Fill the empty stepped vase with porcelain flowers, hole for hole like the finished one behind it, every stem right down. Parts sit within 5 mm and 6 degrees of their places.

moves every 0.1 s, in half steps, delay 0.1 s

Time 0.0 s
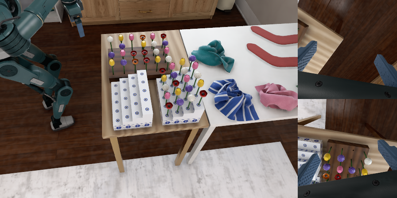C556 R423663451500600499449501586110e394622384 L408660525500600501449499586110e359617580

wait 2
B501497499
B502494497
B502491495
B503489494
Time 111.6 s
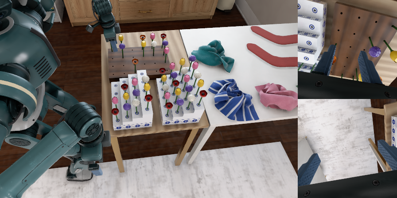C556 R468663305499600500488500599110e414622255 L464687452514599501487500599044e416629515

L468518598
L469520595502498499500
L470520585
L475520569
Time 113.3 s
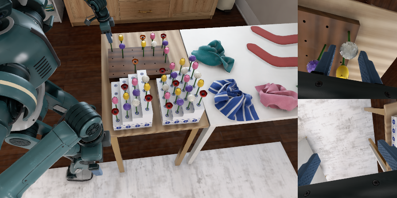C556 R468663305499600499488501599110e414621255 L453706484514599502486500599044e382635522

hold
hold
L500498500500500500480
hold
L500500500
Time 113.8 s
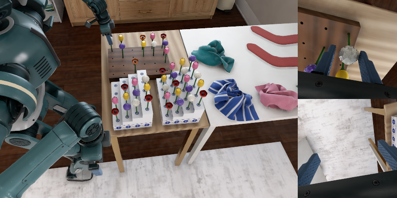C556 R468663305499600499488501599110e414621255 L453708484514599502486500599043e383636522

hold
hold
hold
hold
L500500500500500500490
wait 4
L500484500
L500468500
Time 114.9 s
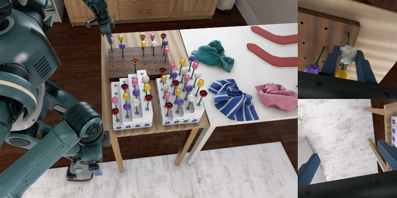C556 R468663305499600499488501599110e414622255 L453708484514599502486500599031e383636522

L500460500
L500462500
L500462500
L499460498
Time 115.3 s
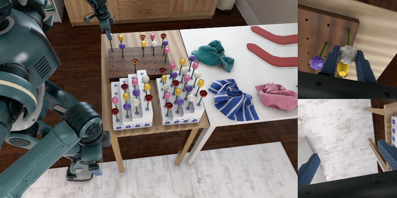C556 R468663305499600499488501599110e414621255 L453700484514599502486500599031e381635522

L501462484
L505464466
L509472435
Re500500500 L512478406e586482496
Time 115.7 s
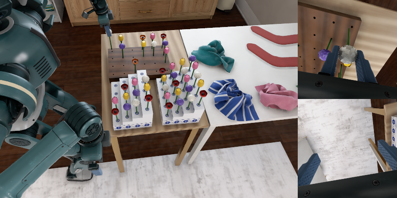C556 R468663305499600499488501599110e414621255 L453692481514599502486500599031e383634522

L513484392e608476487
L514488389e615474478
L514492389
L516494388
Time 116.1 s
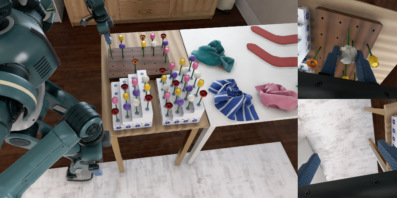C556 R468663305499600499488501599110e414621255 L456688459514599503486499599031e405630519

L517496390
L518496391
L520498391e604486419
L520500391e594490412
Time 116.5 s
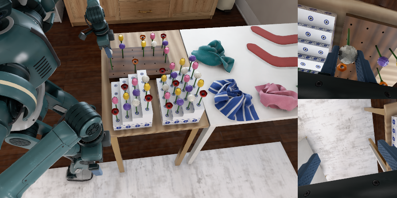C556 R468663305499600499488501599110e414621255 L460687435514599503486499599031e432627505

L521502390498502501500e583492405
L524506390
L524508395
L521510406
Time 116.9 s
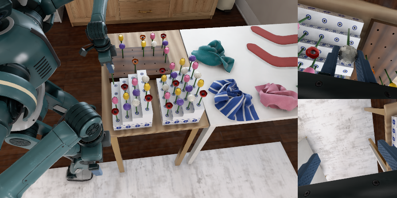C556 R468663305499600499488501599110e414622255 L465688411513599503486499599031e451625484

L517514428
L512518453
L507524478
L502528495
